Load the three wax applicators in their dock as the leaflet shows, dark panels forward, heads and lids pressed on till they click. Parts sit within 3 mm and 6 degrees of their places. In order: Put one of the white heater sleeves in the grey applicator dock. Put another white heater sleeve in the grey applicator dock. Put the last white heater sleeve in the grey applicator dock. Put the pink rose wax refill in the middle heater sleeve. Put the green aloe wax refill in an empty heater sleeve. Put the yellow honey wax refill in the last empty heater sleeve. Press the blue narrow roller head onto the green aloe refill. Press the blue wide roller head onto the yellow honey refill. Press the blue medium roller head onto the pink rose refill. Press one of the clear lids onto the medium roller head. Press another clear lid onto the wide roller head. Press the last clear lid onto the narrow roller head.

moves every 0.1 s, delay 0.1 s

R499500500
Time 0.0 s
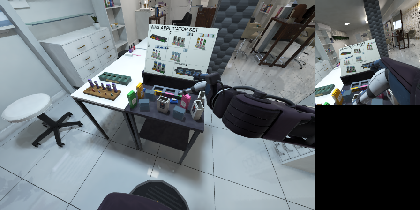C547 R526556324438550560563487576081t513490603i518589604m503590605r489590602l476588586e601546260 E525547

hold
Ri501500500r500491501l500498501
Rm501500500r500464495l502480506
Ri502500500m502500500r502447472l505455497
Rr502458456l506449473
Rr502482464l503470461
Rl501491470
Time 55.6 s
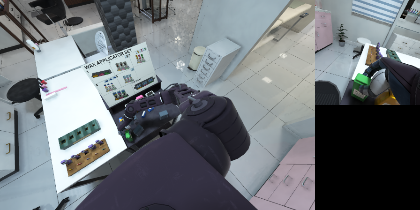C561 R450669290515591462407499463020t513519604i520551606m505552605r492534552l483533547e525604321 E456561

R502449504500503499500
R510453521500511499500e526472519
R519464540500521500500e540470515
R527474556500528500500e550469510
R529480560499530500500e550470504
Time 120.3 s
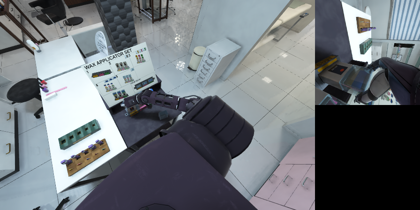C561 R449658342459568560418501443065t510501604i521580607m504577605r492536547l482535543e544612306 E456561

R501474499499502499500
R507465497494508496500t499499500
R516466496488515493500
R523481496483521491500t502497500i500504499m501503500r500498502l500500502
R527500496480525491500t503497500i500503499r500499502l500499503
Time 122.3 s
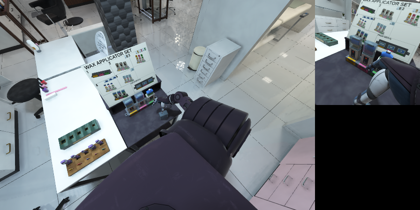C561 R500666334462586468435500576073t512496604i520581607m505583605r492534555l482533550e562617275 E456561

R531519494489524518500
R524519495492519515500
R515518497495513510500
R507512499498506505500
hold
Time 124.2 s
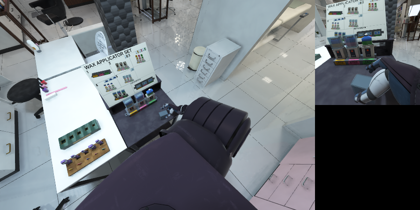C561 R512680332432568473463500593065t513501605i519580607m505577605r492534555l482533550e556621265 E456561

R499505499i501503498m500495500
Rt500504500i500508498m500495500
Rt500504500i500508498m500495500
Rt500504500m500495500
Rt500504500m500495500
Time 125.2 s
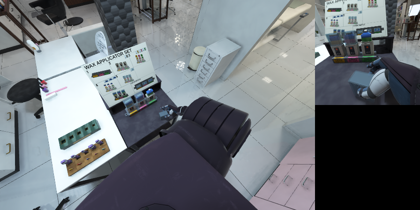C561 R512683332432568473463500593050t513513605i520587605m505562605r492534555l482533550e555622266 E456561

Rt501513498i500493502m500494498r500500499l500500499
Rt502528492i499485503m500488495r500500497l500500498
Rt503537487i499480503m499482493
Rt502532488i499485501m499480492l501500498
Ri500489499m499474490r500500498l501501498
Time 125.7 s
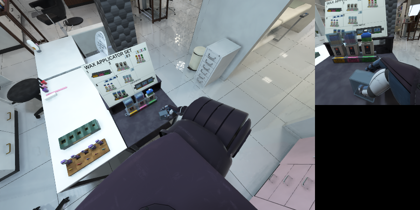C561 R512683332432568473463500593036t515520603i519573608m505564605r492534553l482533548e555622266 E456561

Rt500528489m499471488r500500498
R499498500r500500498l500500498
R499486500t499529488r500500498l500500498
R500471499
R500453500t497530487r500500498l500500498
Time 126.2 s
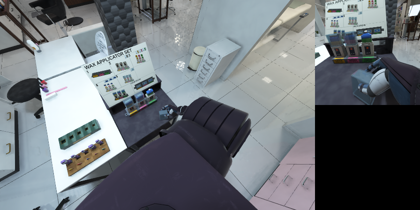C561 R512682332432568473463500593031t517521604i518568607m497561605r492534550l482533545e556621265 E456561

R499444499e523487486
R498439501t495530488r500501498l500501499
R494440506
R482449523500496500500
R469462541500493501500t495530487m507474488r499501499l500501499
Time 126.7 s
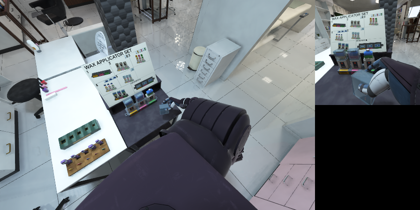C560 R511656333432569474464500593032t515521604i518568607m497561605r492535548l482534543e567615260 E456561

R460472555500490501500
R458476560500490500500
R459477559500491500500t496531487i500495500r500501500
R462480553500492500500
R470491540501494500500
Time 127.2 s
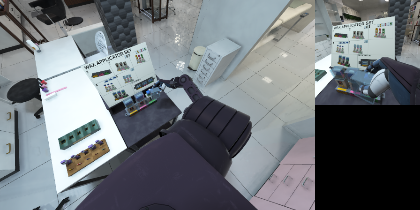C561 R493640360437568462449500586033t511520604i519566607m501563606r491536547l482535542e557612298 E456561

R480503526501496500500
R491507511
R497503503
R499500499501500499500
Ri499497500m503472487
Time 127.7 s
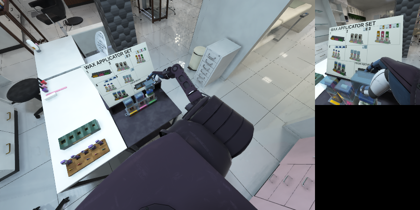C561 R486640369439568459445500583033t509520604i519566608m501563606r491536547l482535542e550610306 E456561

hold
R499501499501500501500
R499502497502499502500t501531488i499496499m505472486
R499509497503498502500
R500521497
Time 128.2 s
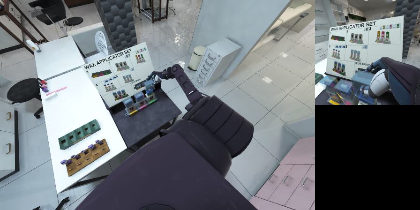C561 R486640369439568460444498583033t510520604i518566608m501563606r491536547l482535542e550611305 E456561

R499531499i499499500m498474488
R499533499
R499527499t505532487
R499517499
R500510499t506531488m499472487
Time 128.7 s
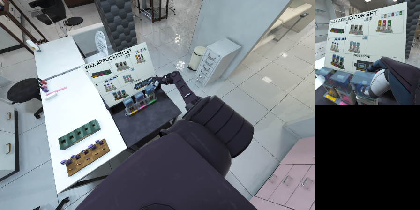C561 R486653369438568460443496582033t507519604i517565607m505564606r491536547l482535542e545613305 E456561

R500506499
R500508499
R499510499
R499510499
R499513498
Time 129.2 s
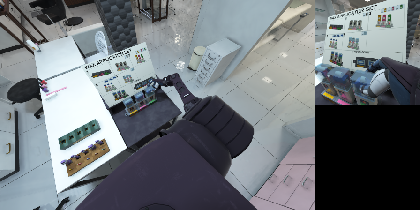C561 R486657369438568461443495582033t513520604i517566607m504563606r491536547l482535542e542613306 E456561

R499514498
R499514499t503532486i502496500m500477492
R498514499
hold
R498508497
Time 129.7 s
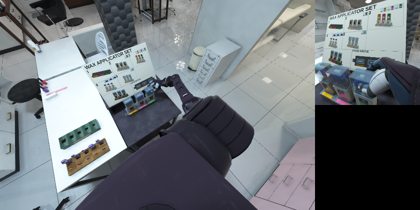C560 R486659371437568461443494582032t518522603i519567607m506565606r491536547l482535542e540613308 E456561

R498502496
R498496497
R498491498
R498490498
R499491498
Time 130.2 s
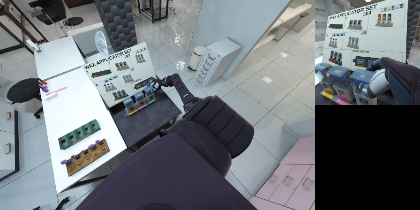C561 R486657369438568461443496582032t515522603i518568607m505566606r491536547l482535542e543613305 E456561

hold
hold
Rt504530487m500474490
R500498499
R500495499
R500492498
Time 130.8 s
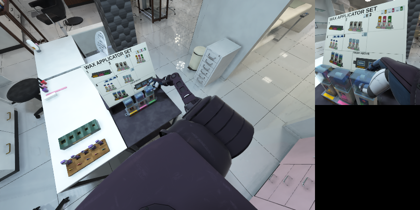C561 R486655369438568461443496582032t516522603i519568607m505566606r491536547l482535542e544613305 E456561

R500493498
R500495499499500500500
R500498499
hold
hold
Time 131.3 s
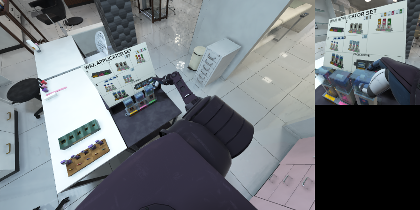C561 R486653369438568461443496582032t516522603i519568607m505566606r491536547l482535542e544613305 E456561

R502500497502500501500
R504500496503499502500
R504501496
R501502498501499501500
R500504499
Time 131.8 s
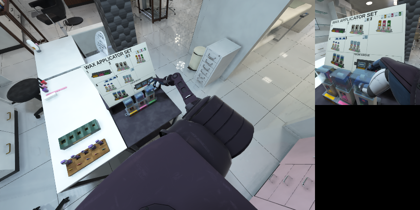C561 R487654368437568462442492581032t516522603i519568607m505566606r491536547l482535542e545614303 E456561

R499505499t504530487i499493500
R500506499
R500506499
R500509499
R500511498
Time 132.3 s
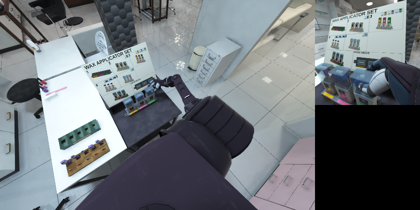C561 R487657368437568462442492581032t517522603i518568608m505566606r491536547l482535542e543614304 E456561

R500513498
R500514498
R499515498
R499515498t497529487i500494499
hold
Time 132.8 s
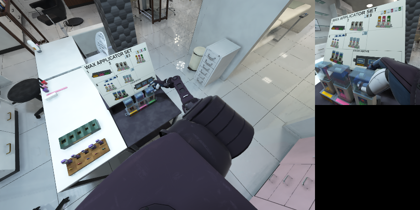C560 R487660370436567463442489581032t521523603i519568608m507566606r491536547l482535542e540614307 E456561

hold
R498506498
R498499498
R498493498
R498488498
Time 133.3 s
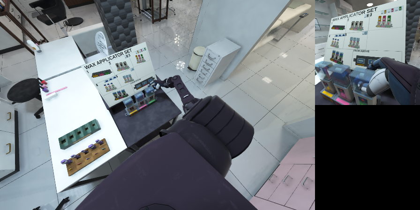C561 R487658368437568462442491581032t518523603i518569607m506566606r491536547l482535542e542614305 E456561

R499489498
Rt501529487
hold
hold
hold
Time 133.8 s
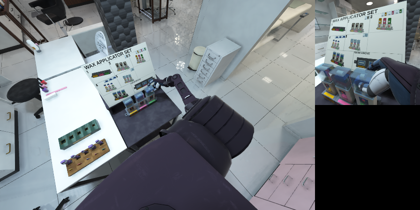C561 R487656368437568462442492581032t517523603i518569607m505566606r491536547l482535542e544614304 E456561

hold
hold
R500498498t502529487i500493500
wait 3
R500493499
R500488498
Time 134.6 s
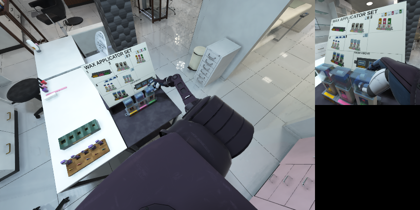C561 R487656368437568462442492581032t517523603i518569607m505566606r491536547l482535542e544614303 E456561

Rt503529487
R500495498
hold
hold
hold
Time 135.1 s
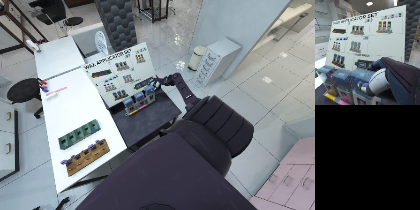C561 R487653367437568462442492581031t521523603i518569607m505565606r491536547l482535542e545614303 E456561

hold
R501499500502498501500
R502499500504496503500
R502500500504497503500
R500502499
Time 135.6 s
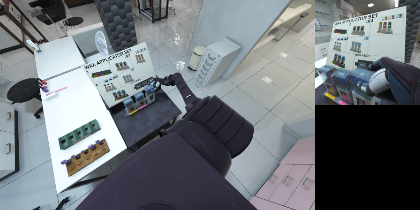C561 R488653368437568462440488579031t522523603i518569607m505565606r491536547l482535542e545614304 E456561

R499504499t497529487m500476491
R499507499
R500509499
R501512498
R501516498
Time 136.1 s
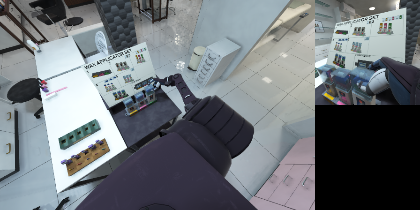C560 R487654369436567463440486579031t524524603i518569607m506565606r491536547l482535542e543614305 E456561

R500521497499500498500t492526489i499491500m498474491
R500525497t492525489i500491500
R501528495
R500527495
R500523494
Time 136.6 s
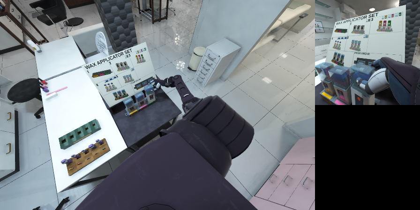C560 R487658371435567464441484579029t531528600i520573607m507566606r491536547l482535542e540613308 E456561

R500522493
R500520493t487521492
R500513493
R500504493
R500497493
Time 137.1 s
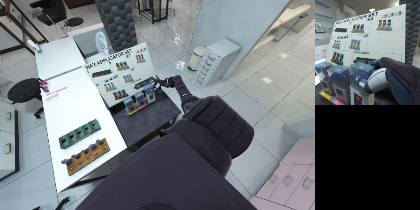C560 R488658370435567464440485579028t532529600i520573607m507566606r491536547l482535542e541613307 E456561

R500492495
R499493496t489524490
Rt491527488i500493500m499476491
hold
Rt495528487i500494500
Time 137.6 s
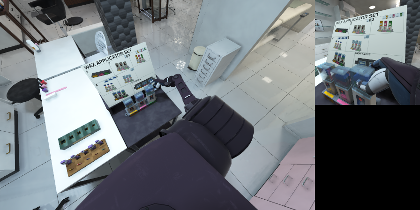C561 R487656368437568463440487579030t525525603i518570607m504565607r491536547l482535542e543614304 E456561

R500499499
hold
R500497499t496528487
R500496499
hold
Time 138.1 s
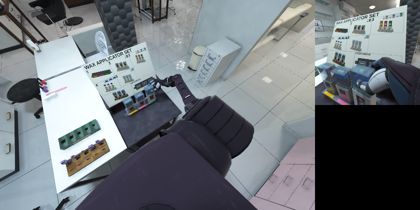C561 R488656368437568463440487579030t525525603i518570607m503565607r491536547l482535542e544614304 E456561

Rt497528486
hold
hold
hold
R501499499506495503500
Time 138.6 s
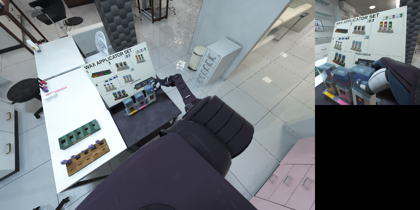C561 R488655368437568463440487579029t527526602i517570607m503565606r491536547l482535542e544614304 E456561

R502500499510491504500
R502501500508492504500
R500502500
R500506499
R500510498
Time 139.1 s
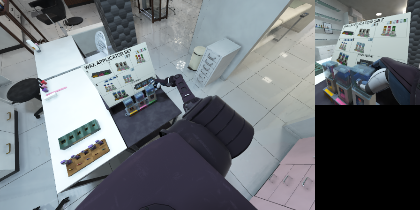C561 R488656368437568463434477572029t527526602i517571607m503564606r491536547l482535542e541613306 E456561

R500512498
R499514497t494526488i500491500
R499519497500500498500
R499526497t488523490i500490500m500475490
R500531497
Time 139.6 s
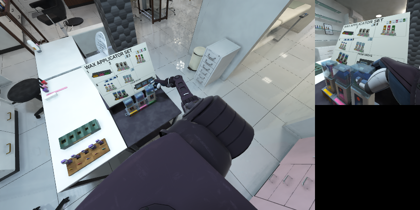C560 R488658370435568465434475571027t532528600i518572607m505564606r491536547l482535542e538612310 E456561

R499533496
R498530497
R497524496
hold
R498515495
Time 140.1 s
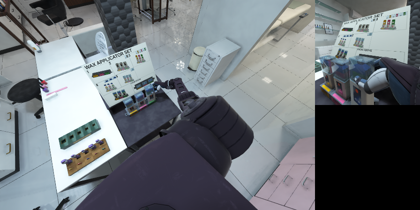C560 R488664370436568464434475571027t535527600i518570607m505563605r491536547l482535542e534610314 E456561

R499506495
R499497496
R498489496
R497484496t487525490m500478492
R498486497
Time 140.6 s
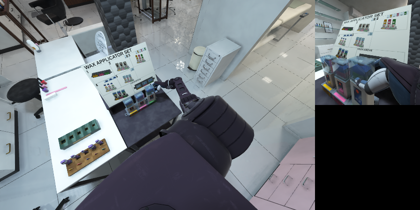C561 R489662368437569463434477571028t530525602i517569607m504563605r491536547l482535542e538612309 E456561

R499492497500500500500t493529488i501495500
hold
Rt494529487
hold
Rt495529487
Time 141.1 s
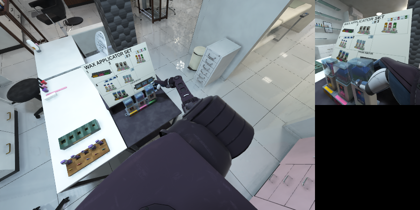C561 R488659368437569463434478572030t527524602i518569607m504563606r491536547l482535542e540613306 E456561

hold
R500497499
R500496499t496528487i500494500
hold
hold
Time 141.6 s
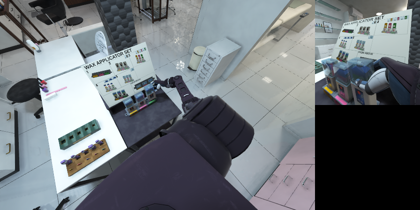C561 R488658368437569463434478572029t530524602i517569607m504563606r491536547l482535542e541613306 E456561

hold
hold
hold
R500498499
Re505506499
Re509512498
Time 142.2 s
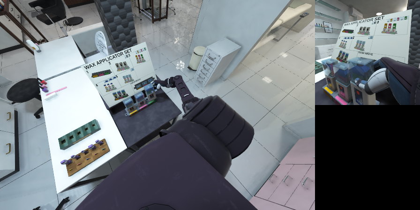C561 R488658368437569463434478572028t531525602i517568607m504562606r491536547l482535542e541613306 E456561

Rt495528488e510518497
Re510518497
Re509519498
Re509519499
Re508518499
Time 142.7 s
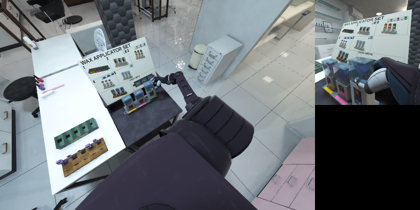C561 R488648368437569464434478572027t533525601i517568607m504561606r491536547l482535542e546613304 E456561

Re507516500
Re506513501
R499500499e504510501
Re502506501
hold
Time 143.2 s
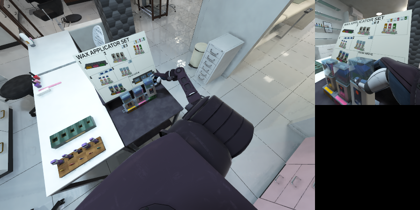C561 R488641368437569464434478572027t533525601i517568607m504561606r491536547l482535542e549612304 E456561

hold
hold
R500500502501496504500
R499501504501491508500e488492518
R498504506501489510500e485487525
R498506505501490509500e484485526
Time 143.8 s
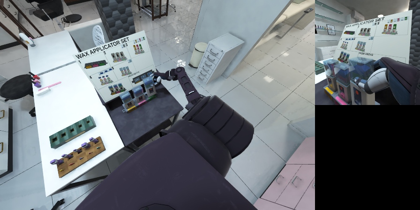C561 R488641369436565459430473566027t533525601i517568607m504561606r491536547l482535542e545609310 E456561

R499506503501494506500e488488519
R500505500e494493510
Re499497504
R500501498
hold
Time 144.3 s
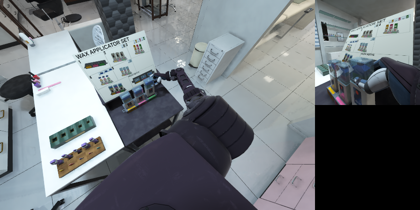C561 R488644370434561455428467561027t533525601i517568607m504561606r491536547l482535542e542606314 E456561

hold
hold
R500500499
R500502499501499501500
R499503499e498496505
R499504499e499495506
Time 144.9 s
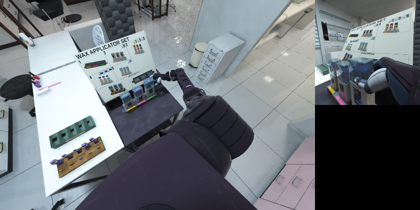C561 R488645370434561455428466560027t533525601i517568607m504561606r491536547l482535542e541606315 E456561

R500506499e498495505
R500508499e495496506
R500510499e492496507
R500510499e491495507
R500508499
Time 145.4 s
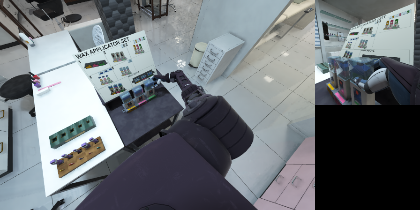C561 R488649370434561455428466560027t533525601i517568607m504561606r491536547l482535542e540604317 E456561

R500504498
R499502498
hold
Rt491527488
R500500498
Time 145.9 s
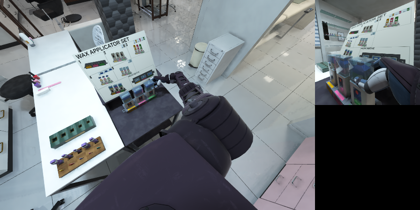C561 R488651370434561455428466560026t534526601i517568607m504561606r491536547l482535542e537603320 E456561

hold
Rt496515495i500497500m500490497
Rt501500500i500499500m500499500
Rt500498500i500502501m500502500
Rt499496500i500503501m500504500
R499499499t494483502i501509499m500514500r500500501l500499501
Rt485477503i502514497m501514500r500500503l500498504
R504494502t485482502i503517495m501509499r500499503l500499503
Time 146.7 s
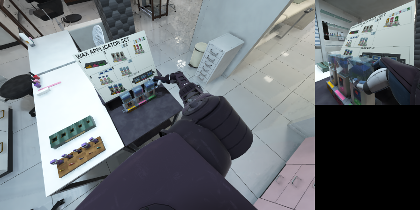C561 R488651370434561455428466560046t532514603i517575608m504571606r491536548l482535543e537603320 E456561

R511485507t488493501i503517495r500498505l501498503
R518477512t491500500i502509497r500498504l501499504
R521472515i500502499r500500503e515481512
R527471507t496501500r500500502e531486502
R534472492i500496501l500500501e551494484
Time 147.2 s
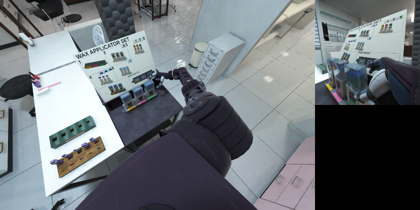C561 R495643375434561455428466560068t514503604i520590604m505576605r492535554l482532549e544597322 E456561

R539473475i500494501l500500501e563498469
R543472463i500492501r500499501e567493461
R541474459i500491501
R534479465i500492500r500500501
R523486475i500495500
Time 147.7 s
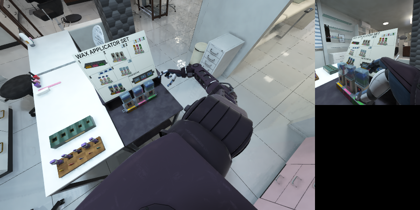C561 R512631364435561456428466560063t513503604i520581605m505576605r492534555l482532550e569595309 E456561

R512493487
R503498495499500500500
hold
hold
hold
